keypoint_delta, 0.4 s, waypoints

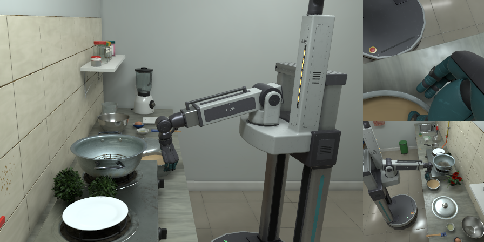R -44 690 1619, -26 80 53, 61 57 -55, 30, tips 15 25 122, 21 70 123, 4 70 123, -12 70 119, -28 72 108. Base. Camera 756, 1 28 96, 100 -3 0

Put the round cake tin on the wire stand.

R496531507507508491490493506t501511497i500494499m500497499r500494500l500493500 B500500500
